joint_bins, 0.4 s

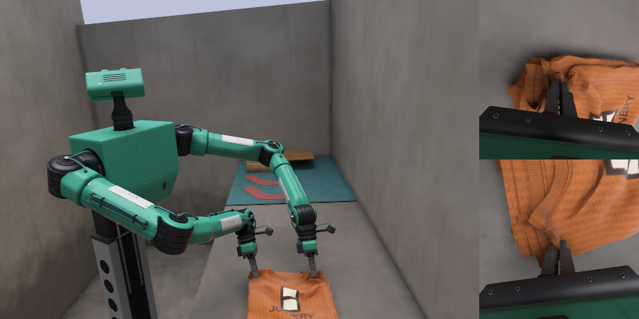R joints 69 -9 -108 81 52 -87 68, 492 145 72, 34 -19 -92, 47 -82 34, 4. L joints 71 43 -99 83 -103 46 -105, 676 246 78, 26 -23 -94, 47 -82 33, 3. Torso joints 768. Base. Camera 1135 -752 840, -58 77 -28, 81 58 -8

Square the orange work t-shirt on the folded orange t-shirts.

129 121 125 127 126 119 133 6 126 137 131 133 132 120 121 1 128 128 128 128
